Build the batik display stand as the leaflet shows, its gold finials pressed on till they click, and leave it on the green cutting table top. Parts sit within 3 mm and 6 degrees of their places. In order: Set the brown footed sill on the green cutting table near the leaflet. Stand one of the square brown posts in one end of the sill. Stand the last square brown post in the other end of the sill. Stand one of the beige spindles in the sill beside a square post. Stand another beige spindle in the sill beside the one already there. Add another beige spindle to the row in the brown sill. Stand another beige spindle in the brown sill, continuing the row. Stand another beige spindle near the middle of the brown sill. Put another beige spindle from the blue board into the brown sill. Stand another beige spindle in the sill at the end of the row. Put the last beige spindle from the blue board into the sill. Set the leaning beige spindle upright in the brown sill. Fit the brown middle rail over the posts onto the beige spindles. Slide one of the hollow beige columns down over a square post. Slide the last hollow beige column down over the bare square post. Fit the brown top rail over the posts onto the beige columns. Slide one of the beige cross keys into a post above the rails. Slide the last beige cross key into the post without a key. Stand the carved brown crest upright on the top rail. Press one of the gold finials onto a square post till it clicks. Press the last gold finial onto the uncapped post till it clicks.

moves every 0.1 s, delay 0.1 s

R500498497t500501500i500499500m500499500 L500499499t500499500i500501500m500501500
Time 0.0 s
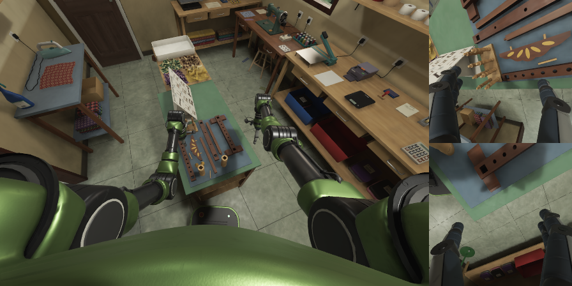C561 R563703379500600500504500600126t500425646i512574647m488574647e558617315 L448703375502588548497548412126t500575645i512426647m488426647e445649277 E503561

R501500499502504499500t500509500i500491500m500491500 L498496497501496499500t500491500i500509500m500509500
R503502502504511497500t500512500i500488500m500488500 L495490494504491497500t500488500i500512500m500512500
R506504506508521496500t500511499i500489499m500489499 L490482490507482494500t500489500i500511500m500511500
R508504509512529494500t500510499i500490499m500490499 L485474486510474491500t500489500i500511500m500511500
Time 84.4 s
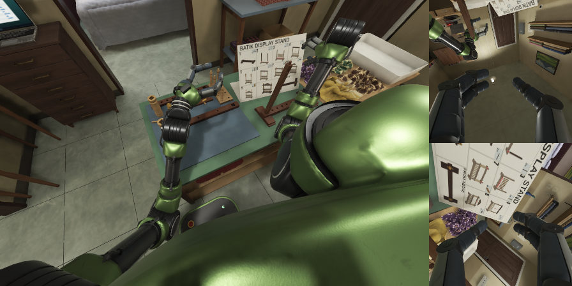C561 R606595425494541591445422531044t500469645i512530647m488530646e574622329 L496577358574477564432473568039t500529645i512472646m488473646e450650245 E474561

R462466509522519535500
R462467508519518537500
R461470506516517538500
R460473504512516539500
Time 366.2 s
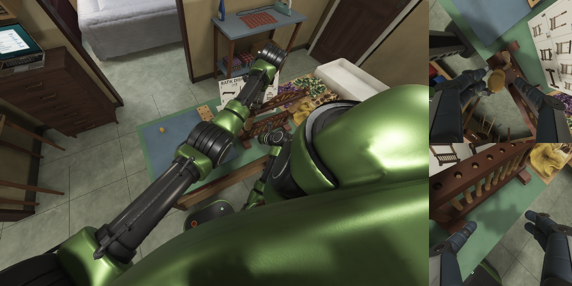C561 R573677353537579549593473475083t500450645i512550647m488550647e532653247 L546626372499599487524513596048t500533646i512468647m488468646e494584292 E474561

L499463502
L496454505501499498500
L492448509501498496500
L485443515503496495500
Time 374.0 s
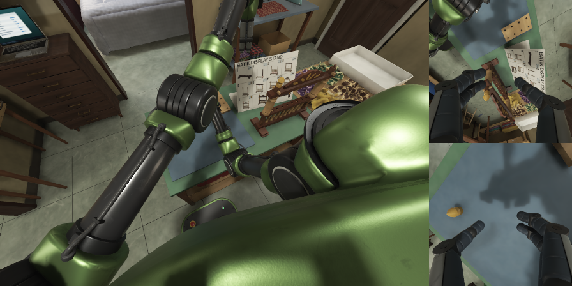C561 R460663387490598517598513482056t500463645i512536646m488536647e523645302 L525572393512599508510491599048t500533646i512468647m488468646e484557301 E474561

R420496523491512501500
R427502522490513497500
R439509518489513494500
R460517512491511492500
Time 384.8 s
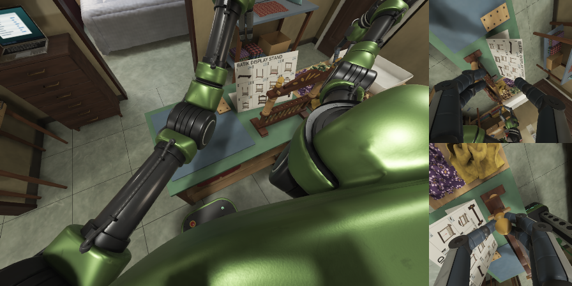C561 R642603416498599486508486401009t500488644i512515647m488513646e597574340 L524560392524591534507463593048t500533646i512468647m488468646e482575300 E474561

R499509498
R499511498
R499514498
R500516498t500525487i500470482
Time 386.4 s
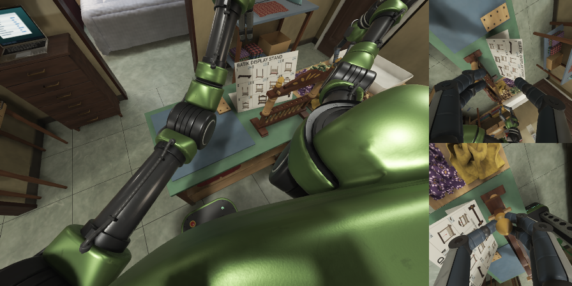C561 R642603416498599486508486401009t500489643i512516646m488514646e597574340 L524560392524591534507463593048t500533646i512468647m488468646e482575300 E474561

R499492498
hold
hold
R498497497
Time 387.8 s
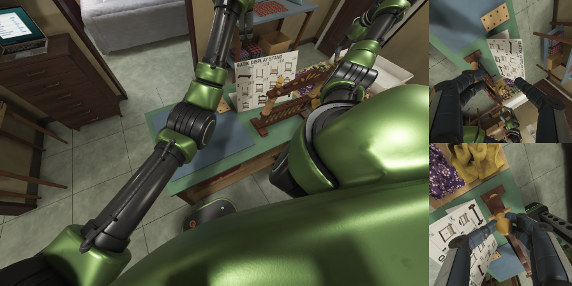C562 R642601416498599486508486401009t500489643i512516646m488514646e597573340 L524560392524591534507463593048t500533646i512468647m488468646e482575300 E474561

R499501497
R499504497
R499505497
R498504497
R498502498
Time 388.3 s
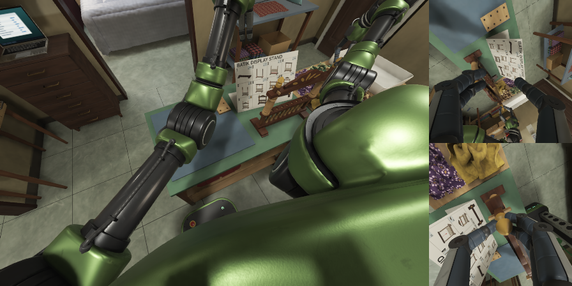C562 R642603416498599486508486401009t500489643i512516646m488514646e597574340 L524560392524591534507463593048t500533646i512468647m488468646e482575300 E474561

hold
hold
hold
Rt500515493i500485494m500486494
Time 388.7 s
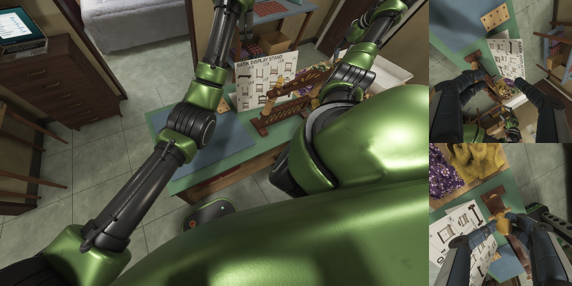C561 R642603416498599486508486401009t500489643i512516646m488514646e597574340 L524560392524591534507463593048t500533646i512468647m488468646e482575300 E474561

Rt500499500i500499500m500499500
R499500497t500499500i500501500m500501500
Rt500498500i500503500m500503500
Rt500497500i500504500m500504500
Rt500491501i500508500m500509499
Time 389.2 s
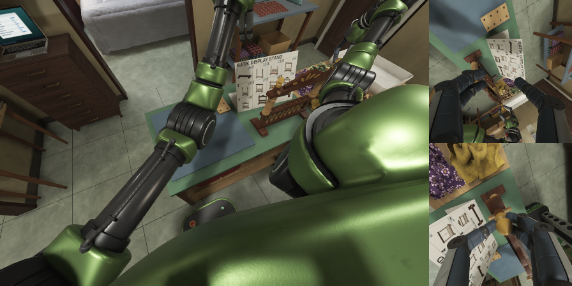C561 R642603416497599486508486401013t500487643i512518647m488517647e597574340 L524560392524591534507463593048t500533646i512468647m488468646e482575300 E474561

Rt500478502i500517500m500518499
Rt500474502i500521500m500521500
Rt500483501i500513500m500514500
Rt500493501m500506500
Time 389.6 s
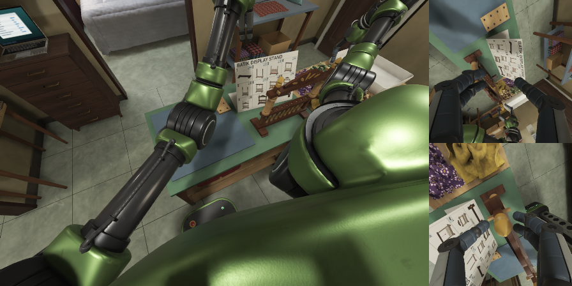C562 R642604416497599486508486401048t500468645i512533647m488533647e597574340 L524560392524591534507463593048t500533646i512468647m488468646e482575300 E474561

Rm500501500
hold
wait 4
R499492499
R499482500
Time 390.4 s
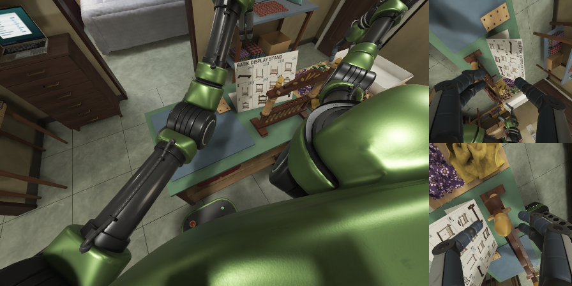C562 R642603416497599486508486401061t500461646i512538647m488538647e597574340 L524560392524591534507463593048t500533646i512468647m488468646e482575300 E474561

R500470502
R500462502
R508460498502502499500
R522461491504504497500
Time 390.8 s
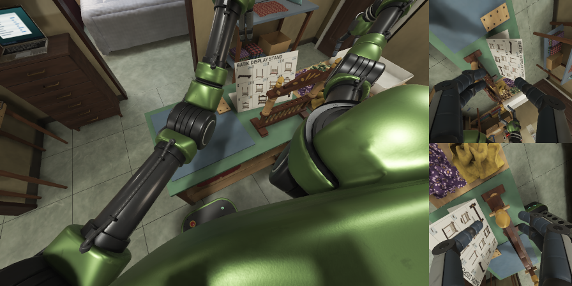C562 R643596417497599486508486401061t500461646i512538647m488538647e597566340 L524560392524591534507463593048t500533646i512468647m488468646e482575300 E474561

R538466482506507494500
R550472476506508491500
R551479474505508489500
R543485477504506490500
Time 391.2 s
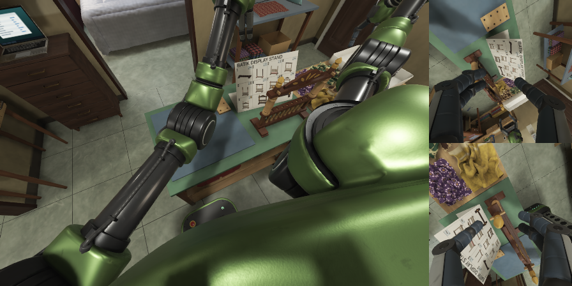C562 R653585414501600491501491400061t500461646i512538647m488538647e601558338 L524560392524591534507463593048t500533646i512468647m488468646e483575300 E474561

R529490483502504492500
R515494490
hold
hold
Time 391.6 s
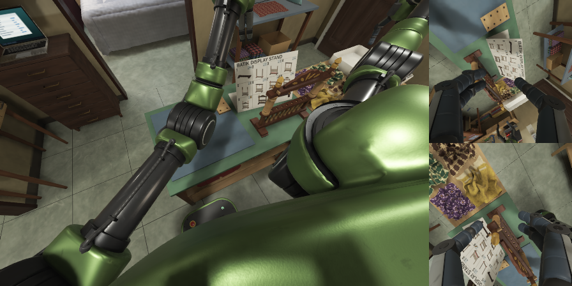C561 R665581408510599494495494400061t500461646i512538647m488538647e604558335 L524560392524591534507463593048t500533646i512468647m488468646e482575300 E474561

hold
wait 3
R498500497
hold
hold
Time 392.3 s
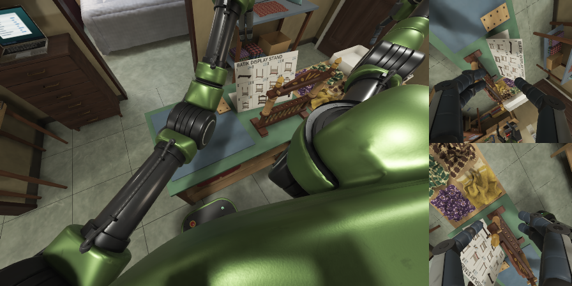C562 R666581408511599494495494400061t500461646i512538647m488538647e605558334 L524560392524591534507463593048t500533646i512468647m488468646e482575300 E474561

hold
hold
hold
hold
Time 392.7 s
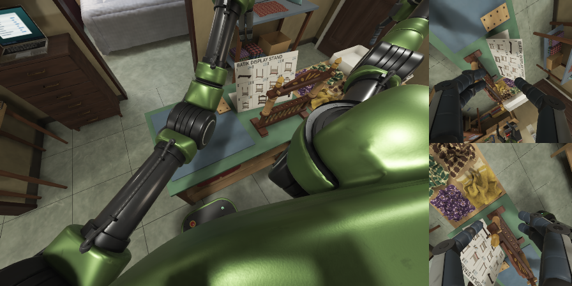C562 R666581408511599494495494400061t500461646i512538647m488538647e605558334 L524560392524591534507463593048t500533646i512468647m488468646e482575300 E474561

hold
hold
hold
hold
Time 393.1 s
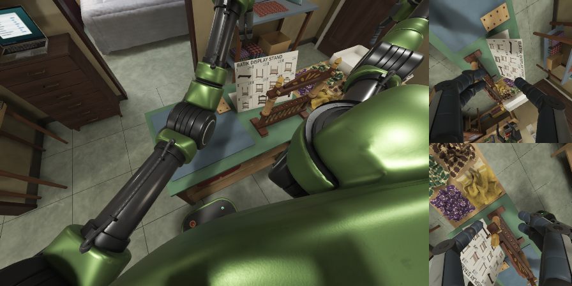C562 R666581408511599494495494400061t500461646i512538647m488538647e605558334 L524560392524591534507463593048t500533646i512468647m488468646e482575300 E474561

done
